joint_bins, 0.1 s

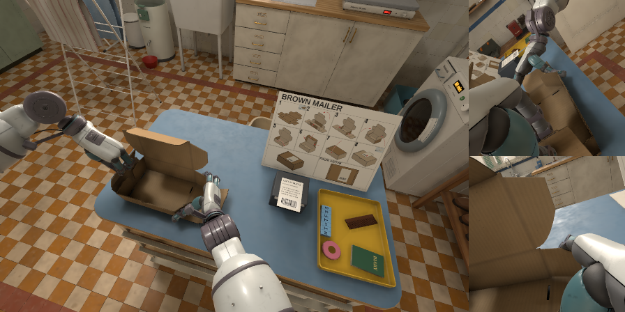R joints 49 40 -64 86 46 -22 76, 749 -76 37, 9 76 -64, 98 -17 -7, 119, tips 20 -35 137, 30 154 136, 6 150 140. L joints 55 33 -43 79 81 -78 -62, 730 152 127, 7 0 -100, -4 100 0, 0, tips 21 -49 152, 30 -66 154, 6 -68 155. Torso joints 558. Base. Camera 443 -298 730, 60 14 -79, 28 -96 5

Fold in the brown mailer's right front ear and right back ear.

128 128 129 128 128 127 128 255 128 128 128 128 128 128 128 128 128 128 128 128 128 128 128 128 0 128 128 128 128 128 128 128 128 128 128 128 128 128
